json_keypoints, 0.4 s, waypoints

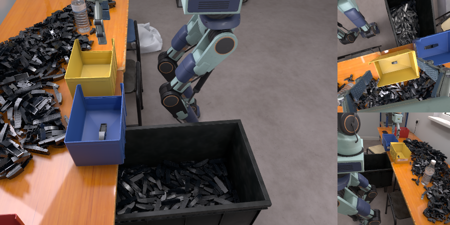R 384 337 934, 0 0 -100, 0 100 0, 138. Camera 241 1172 1431, -6 -68 -73, -100 7 2
{"arm": {"points": [383.7, 337.4, 1053.6, 383.7, 258.4, 933.6, 383.7, 416.4, 933.6]}}

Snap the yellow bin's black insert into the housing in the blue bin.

{"arm": {"points": [398.4, 327.3, 1047.5, 389.7, 268.9, 927.5, 407.1, 385.6, 927.5]}}
